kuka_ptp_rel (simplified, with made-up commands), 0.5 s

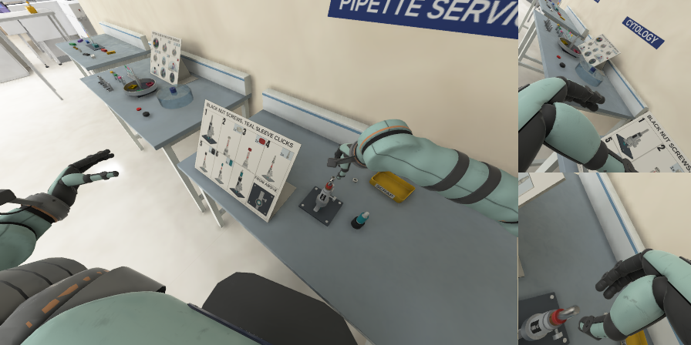R joints 71 44 -58 114 79 -104 100, 491 -61 236, 0 0 -100, 98 19 0, 33, tips 13 17 105, 18 62 106, 4 63 105. L joints -59 32 51 142 92 -16 74, 249 465 328, 86 -50 -9, -49 -87 9, 81, tips 13 10 103, 18 -89 104, 3 -89 105. Torso joints 280. Base. Camera 112 30 623, 59 24 -77, 34 -94 -3

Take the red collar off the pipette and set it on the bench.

R: PTP_REL {A1 -0.63, A2 -1.41, A3 -1.04, A4 -0.84, A5 -1.92, A6 0.30, A7 0.31}
R: GRIP(33.3)
L: PTP_REL {A1 0.07, A2 0.06, A3 -0.03, A4 -0.19, A5 0.32, A6 -0.01, A7 -0.30}
